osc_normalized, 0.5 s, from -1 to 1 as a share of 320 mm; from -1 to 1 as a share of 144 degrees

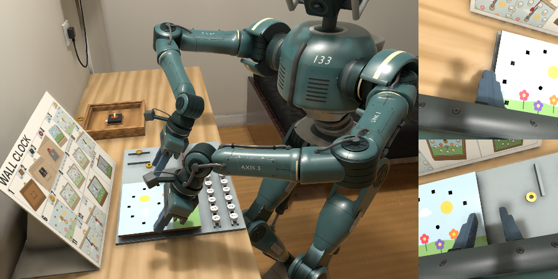R 514 -161 64, 45 -21 -86, -47 -88 -3, 38. L 627 41 58, 42 -28 -86, -51 -86 4, 0. Base. Camera 915 645 690, -50 -69 -52, -80 60 -3

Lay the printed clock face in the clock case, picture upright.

[0.001, 0.004, -0.038, 0.004, 0.000, -0.001, 0.99, -0.002, -0.004, -0.026, 0.002, 0.002, 0.000, 1.00, 0.000, 0.000, 0.000]
